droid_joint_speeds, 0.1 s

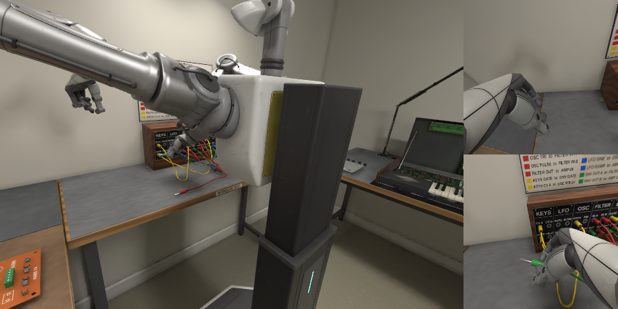R joints 110 19 -108 117 -142 71 0, 518 112 125, 24 58 -77, 92 -39 0, 0, tips 18 40 122, 19 62 123, 7 47 70, -11 45 62. L joints 136 108 -122 123 -98 64 -106, 499 375 336, 12 -23 -97, -89 -46 0, 5, tips 17 -35 122, 18 -66 124, 7 -47 80, -11 -43 71. Torso joints 749. Base. Camera -346 495 451, 70 -64 -32, -65 -75 6

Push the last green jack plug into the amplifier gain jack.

[0.12, 0.27, 0.06, 0.40, 0.45, 0.61, 0.47, 1.00, 0.000, 0.021, -0.021, 0.010, -0.021, -0.021, 0.000, 0.000, 0.000, 0.000, 0.000, 0.000, 0.00, 0.00, 0.00, 0.00, 0.00, 0.00, 0.00, 0.95, 0.000, 0.000, 0.000, 0.000, 0.000, 0.000, 0.000, 0.000, 0.000, 0.000, 0.000, 0.000, -0.001, 0.000, 0.000, 0.00]
